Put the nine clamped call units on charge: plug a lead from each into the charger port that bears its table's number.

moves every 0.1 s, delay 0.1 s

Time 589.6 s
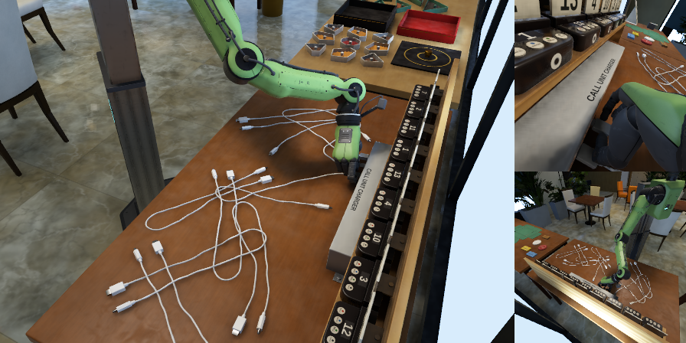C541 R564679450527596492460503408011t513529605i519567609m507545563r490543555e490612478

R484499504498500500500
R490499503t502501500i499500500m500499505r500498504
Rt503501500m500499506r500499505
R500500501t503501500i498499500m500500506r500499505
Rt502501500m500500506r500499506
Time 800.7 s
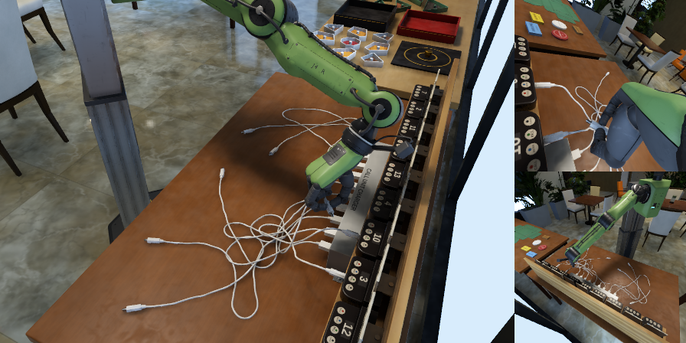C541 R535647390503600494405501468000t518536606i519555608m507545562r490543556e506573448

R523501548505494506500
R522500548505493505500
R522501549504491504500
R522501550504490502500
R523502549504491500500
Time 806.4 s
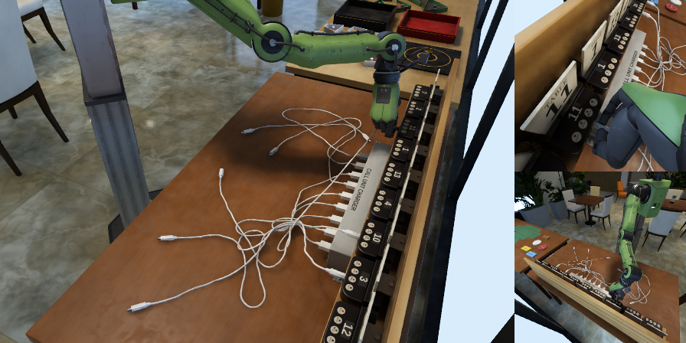C541 R590655470538590523462537415000t516536605i518557608m507545562r490543556e508600482

R501499502t500495500i500503499
R499496502t500498500
R497490502500500501500
R495484503499500501500
R490478504498501502500
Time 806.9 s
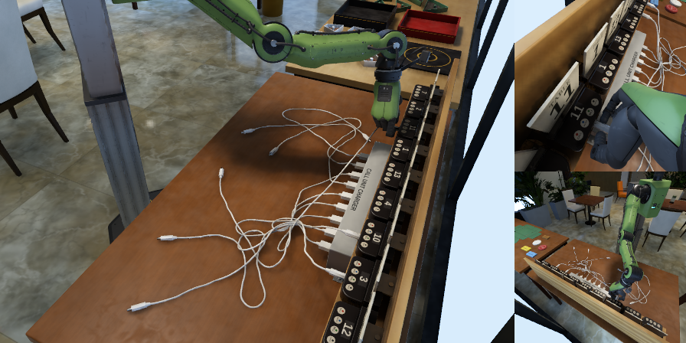C541 R591654470537590523463537415007t516531605i518562608m507545562r490543556e508600482

R482477504498503502500i500501499m500499502r500499502
R473484497496506501500t501500500m500499507r500499505
R466494490494507501500m500499509r500499505
R462502483492507499500t501499501m500499507r500499506
R460506479491507497500i500500501m500500505r500499505
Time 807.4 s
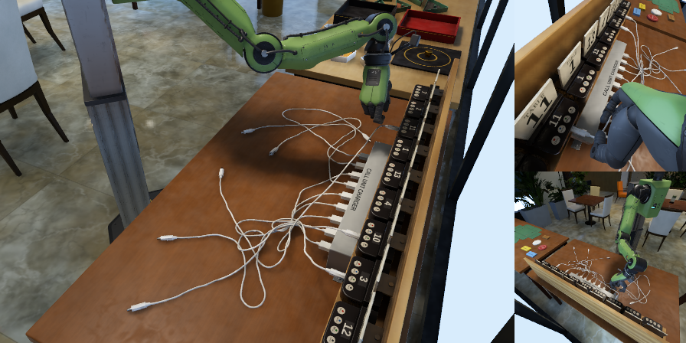C541 R582645471537592516457532416006t516532606i518563607m507544567r490542559e501606477

R457509477491507497500r500499504
R456510477491506496500
R457510477491504496500m500500501
R457510478491504497500
R462508480492503497500
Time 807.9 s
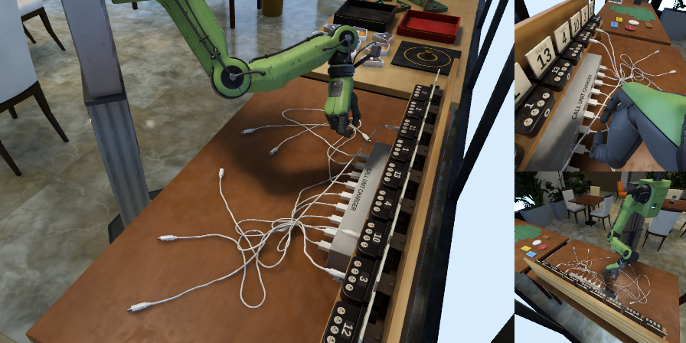C541 R560648459543590497449521417007t517531607i518563608m507544573r490540566e481615462

R469507483493502498500
R482504490
hold
hold
hold
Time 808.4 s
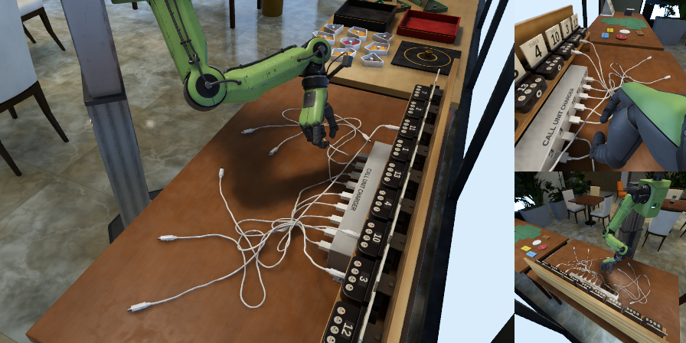C541 R545652450546587485446514417007t517531607i518563608m507543574r490540566e469616453

B501500501
R499500500 B506500510
B516500526
R502500502 B527501546
B535502561
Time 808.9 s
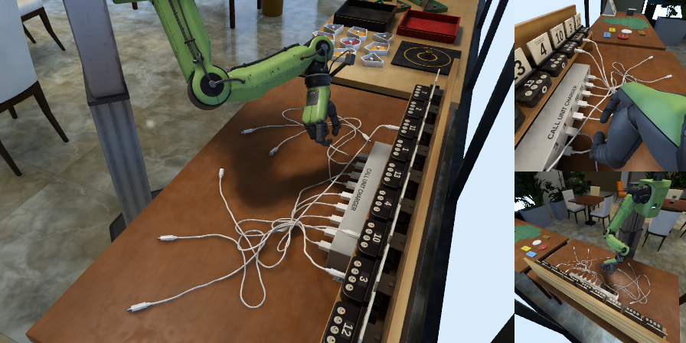C541 R549651454547587486449514415007t517531607i518563608m507543574r490540566e474616455

B540503568
B540503566
B535502558
B526502544
B516501527
